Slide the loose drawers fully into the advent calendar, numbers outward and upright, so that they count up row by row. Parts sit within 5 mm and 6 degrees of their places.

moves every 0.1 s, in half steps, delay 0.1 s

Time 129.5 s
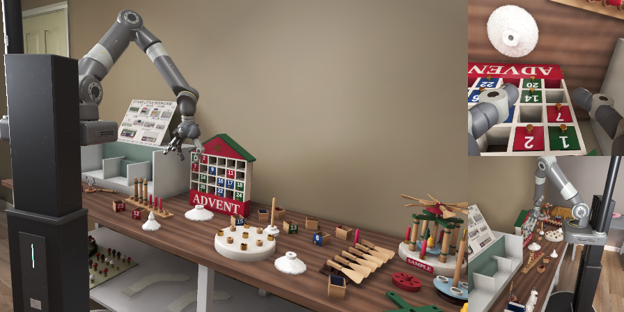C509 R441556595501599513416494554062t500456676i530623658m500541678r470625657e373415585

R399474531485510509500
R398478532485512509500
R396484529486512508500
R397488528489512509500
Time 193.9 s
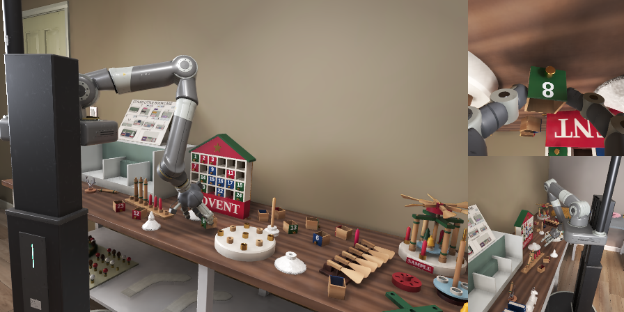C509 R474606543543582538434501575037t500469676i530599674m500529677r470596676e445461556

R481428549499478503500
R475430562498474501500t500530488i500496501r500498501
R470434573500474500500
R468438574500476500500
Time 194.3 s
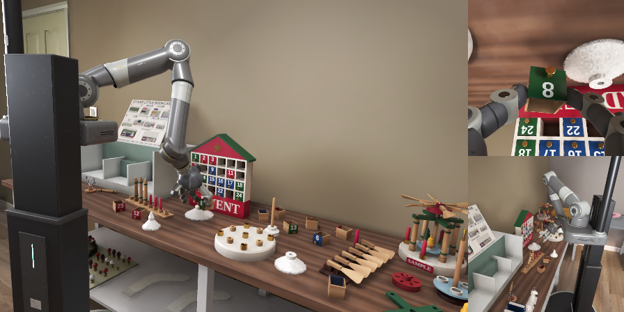C509 R468591557535582544421501561037t500469676i530595676m500529677r470595676e435445563

R466444575500478500500
R467448579501480502500
R465450580501482502500
R465450580502484499500e434450526
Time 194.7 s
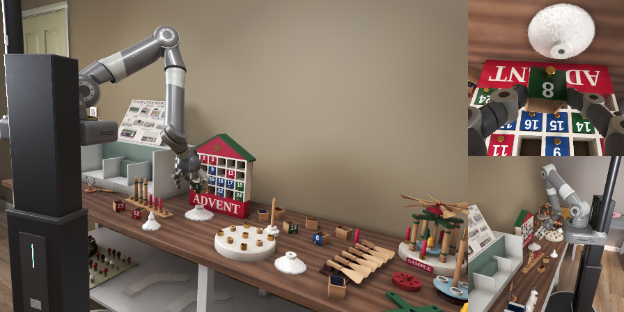C509 R460579575528582549413501549037t500469676i530595676m500529677r470594677e422432570

R468450581502484499500
R473454582503484501500
R487466574503488501500
R502478564502492499500
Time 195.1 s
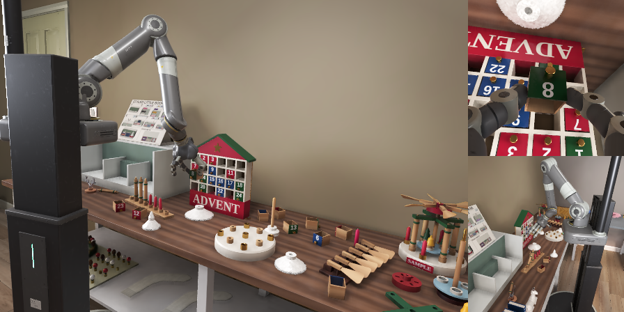C509 R455571592523582553408500540037t500469676i530595676m500529677r470594677e408423573

R512490549
R514496534
R510498517
hold
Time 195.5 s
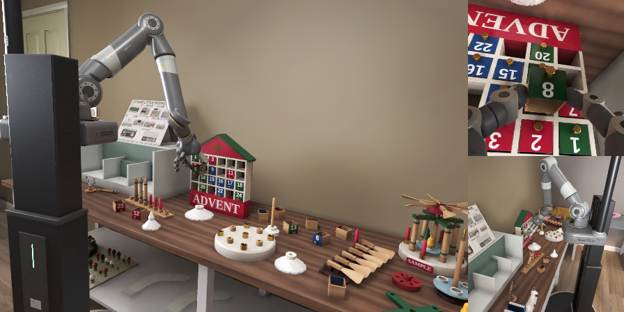C509 R457570598523582553408501539037t500469676i530595676m500529677r470594677e406422575

hold
hold
R501500502
R504502502
R506502506501498502500
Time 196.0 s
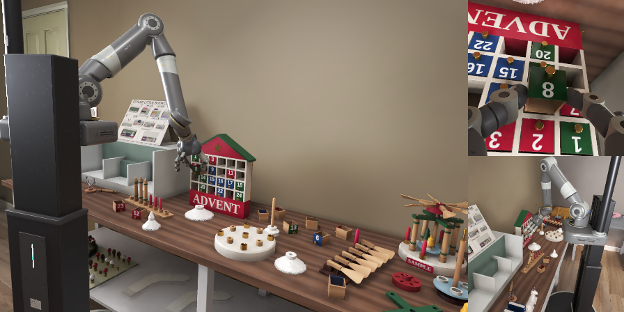C509 R458570598523581553408501539037t500469676i530595676m500529677r470594677e406422575

R507500507
R505500509
R504500510
R505500511
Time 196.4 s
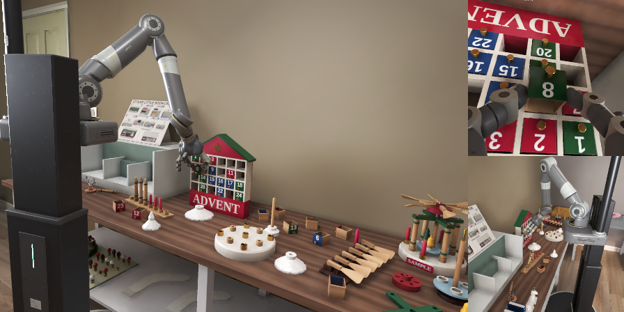C509 R459570601522581554408500538037t500469676i530595676m500529677r470594677e407423575

R506500510
R505500509
R505500509
R505500509
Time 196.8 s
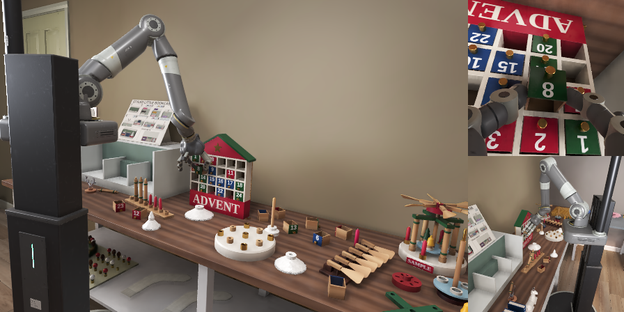C509 R460570602522581554408500538037t500469676i530595676m500529677r470594677e407423576

R506500510
R506498510
R504498507
hold
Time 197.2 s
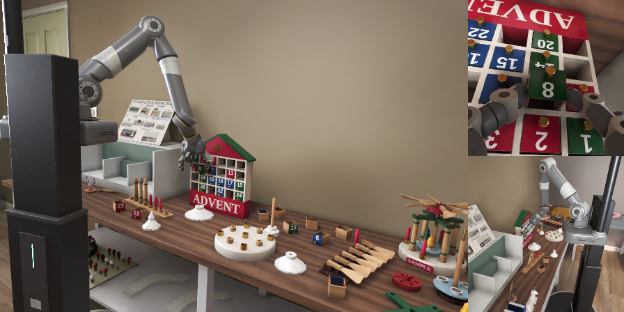C509 R461570604522582554408500538037t500469676i530595676m500529678r470594677e407424576

hold
Rt500519494m500471490
Rt500503499m500495499
Rt500499500m500501500
Rt500497500m500502500
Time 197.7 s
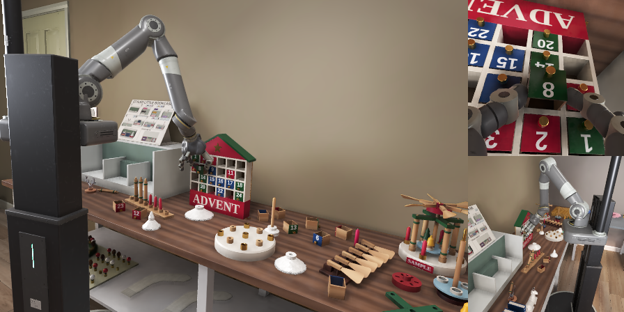C509 R461570604522582554408500538039t500468676i530595676m500531678r470594677e407424576

Rt500496500m500502500
Rt500493500i500505498m500504499r500506497
Rt500492500i500515492m500505499r500517491
Rt500492501i500517491m500504500r500523486
